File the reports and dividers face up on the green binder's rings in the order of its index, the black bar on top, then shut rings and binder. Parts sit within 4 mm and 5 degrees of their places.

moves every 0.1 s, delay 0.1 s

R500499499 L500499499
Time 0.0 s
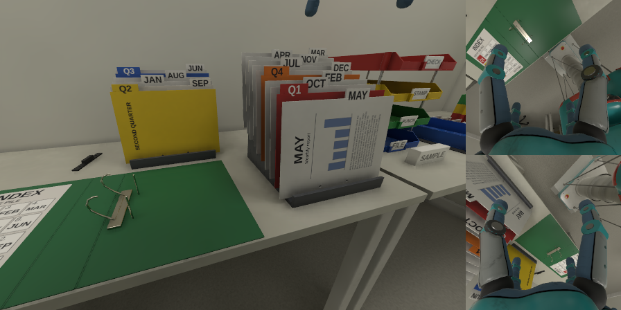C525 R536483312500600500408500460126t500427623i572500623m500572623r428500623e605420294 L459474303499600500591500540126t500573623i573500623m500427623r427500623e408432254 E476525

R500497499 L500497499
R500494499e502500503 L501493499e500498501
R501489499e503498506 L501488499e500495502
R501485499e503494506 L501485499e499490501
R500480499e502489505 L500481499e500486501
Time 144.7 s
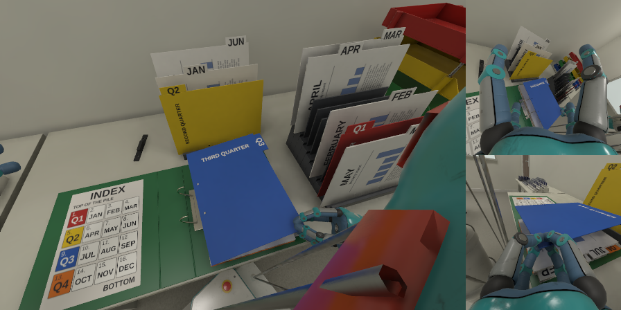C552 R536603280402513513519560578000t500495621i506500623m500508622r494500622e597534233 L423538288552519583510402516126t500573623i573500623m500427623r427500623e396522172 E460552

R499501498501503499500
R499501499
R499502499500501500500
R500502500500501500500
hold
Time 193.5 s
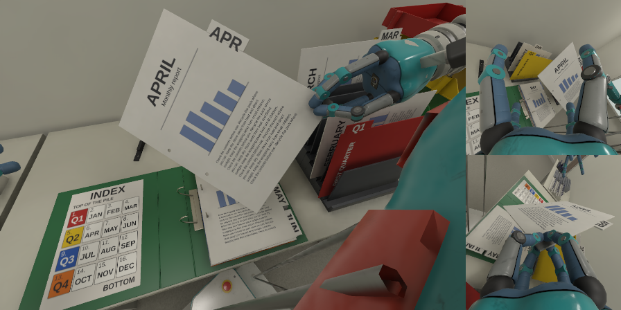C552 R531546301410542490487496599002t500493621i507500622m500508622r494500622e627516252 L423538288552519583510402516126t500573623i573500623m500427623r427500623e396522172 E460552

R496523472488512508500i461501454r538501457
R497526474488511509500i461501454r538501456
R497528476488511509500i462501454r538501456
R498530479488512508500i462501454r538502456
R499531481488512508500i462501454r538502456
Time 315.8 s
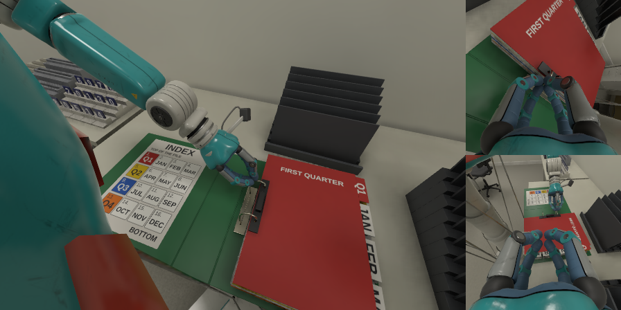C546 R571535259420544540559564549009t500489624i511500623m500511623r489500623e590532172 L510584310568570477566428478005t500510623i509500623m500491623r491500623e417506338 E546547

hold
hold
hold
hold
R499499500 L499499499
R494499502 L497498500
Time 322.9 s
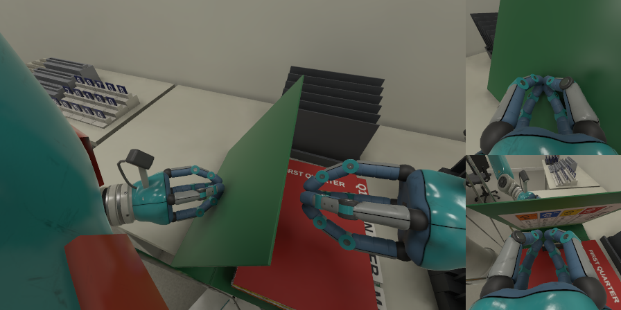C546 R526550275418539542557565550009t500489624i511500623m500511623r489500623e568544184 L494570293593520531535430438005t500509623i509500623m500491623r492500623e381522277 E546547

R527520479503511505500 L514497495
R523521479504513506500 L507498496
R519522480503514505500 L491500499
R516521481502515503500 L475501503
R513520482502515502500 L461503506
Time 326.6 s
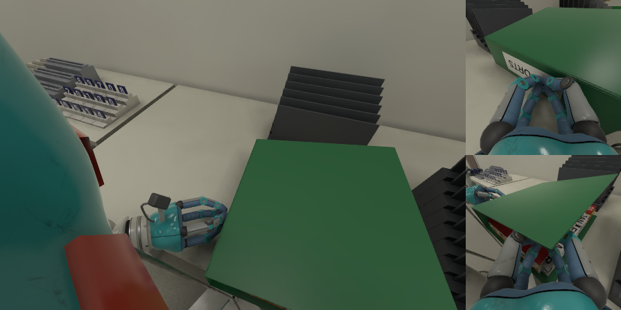C546 R550579250465524590572569510009t500488623i511500623m500511623r489500623e536544141 L494588289593520530535430437005t500509623i509500623m500491623r491500623e390530280 E546547

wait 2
Rt500501499
R502500499500501500500
R504502496499503500500
R508505491498506500500
R513508487497509499500t500499501
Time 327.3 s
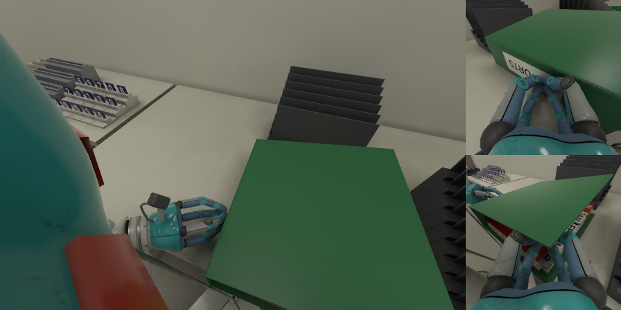C546 R552580249468525591572569507008t500490622i511500623m500511623r489500623e535544141 L494588289593520530535430437005t500509623i509500623m500491623r491500623e390530279 E546547

R514510485496511499500
R513512485496513499500
R510514486495513499500
R506515489495512499500
R503514492497509500500
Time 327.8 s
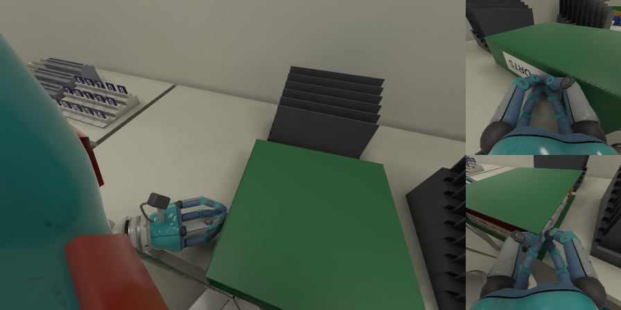C546 R559587242488532594573567486009t500489623i511500623m500511623r489500623e527542137 L494588289593520530535430437006t500509623i509500623m500491623r491500623e390530280 E546547

R501514495498505500500
R500512497499502500500
R500509497500501500500
R499506496
R498502495
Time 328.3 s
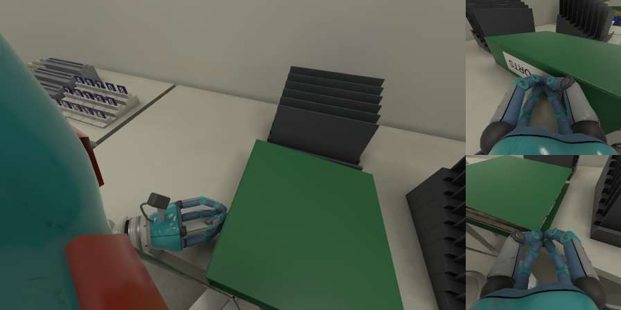C546 R559594239495534594572566480009t500489623i511500623m500511623r489500623e523541138 L494588289593520530535430437006t500509623i509500623m500491623r491500623e390530279 E546547

R498500495
R499500496
R500500497 Lt500501502
hold
hold
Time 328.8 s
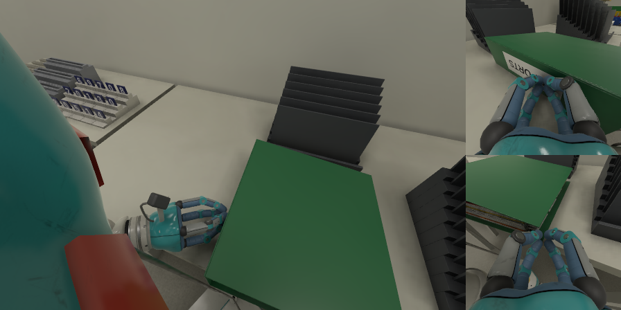C546 R558594237495534594572566480009t500489623i511500623m500511623r489500623e522541137 L494588289593520530535430437005t500509624i509500623m500491623r491500623e390530280 E546547

Lt500502501
hold
R499499499 L500499500t500503500i501500500
R498499496 L496498500
R498498492t500499500i501500500m500501500r499500500 L489495500t500507500i504500500m500496500r496500500
R497497486 L481493500t500504499
R496495479t500496500i504500500m500504500r496500500 L475491500t500505499i507500500m500493500r493500500
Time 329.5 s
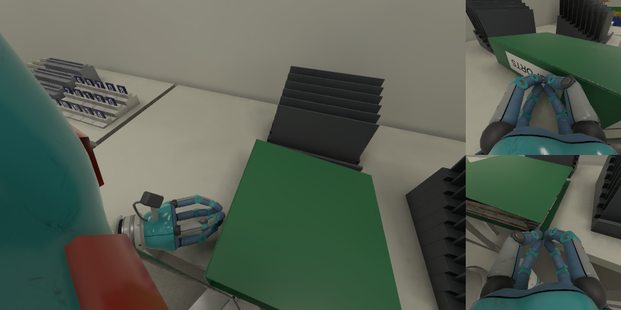C546 R558594235495534594572567480010t500488623i511500623m500511623r489500623e521540136 L491587289593520530535430437010t500513624i511500623m500489623r489500623e389529280 E546547

R496492473 L470489499t500504499i506500500m500494500r494500500
R497489469t500493500i507500500m500507500r493500500 L467488499t500505500i507500500m500493500r493500500
R500485466t500494500i507500500m500507500r493500500 L466487500t500506500i507500500m500493500r493500500
R501484467t500494500i507500500m500507500r493500500 L469488500t500506500i507500500m500493500r493500500
R501485469t500493500i508500500m500508500r492500500 L472489499t500506500i507500500m500493500r493500500
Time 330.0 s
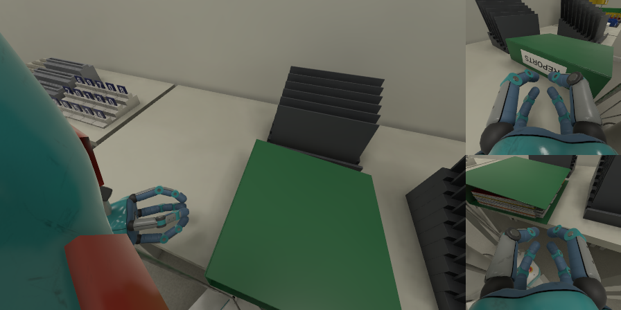C546 R556588217495534594572567480025t500480623i519500623m500519623r481500623e515531123 L473581289593520530535430437028t500521623i520500623m500480623r480500623e377515284 E546547

R501487475t500494500r493500500 L478492499t500505500i506500500m500494500r494500500
R501491483t500495500i506500500m500506500r494500500 L485494500t500504500
R501495491 L492496500
R500498496i502500500 L497498500
L499499500
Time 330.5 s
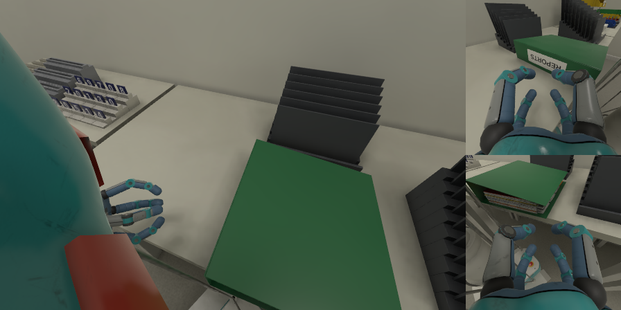C546 R557585209495534594572567480039t500474623i526500623m500526623r474500623e513526118 L465578289593520530535430437039t500527623i526500623m500474623r474500623e374510286 E546547

hold
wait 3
R501499501 L501499501
hold
hold
L500500500
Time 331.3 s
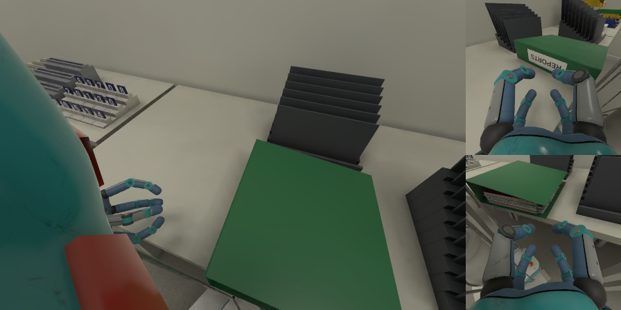C546 R557585209495534594572567480040t500474623i526500623m500527623r473500623e514526118 L466578289593520530535430437040t500527623i526500623m500474623r474500623e374510286 E546547

hold
hold
hold
hold
hold
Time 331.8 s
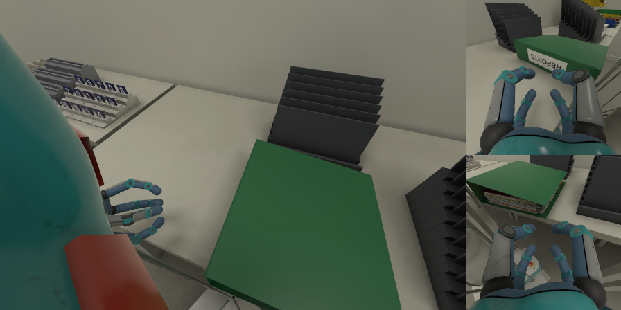C546 R557585209495534594572567480040t500474623i526500623m500527623r473500623e514526118 L465578289593520530535430437040t500527623i526500623m500474623r474500623e374510286 E546547

hold
hold
hold
hold
hold
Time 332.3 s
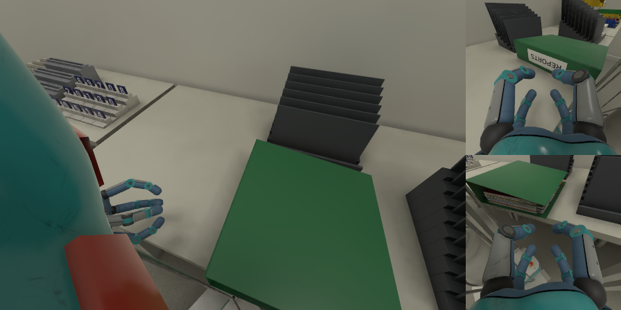C546 R557585209495534594572567480040t500474623i526500623m500527623r473500623e514526118 L466578289593520530535430437040t500527623i526500623m500474623r474500623e374510286 E546547

done
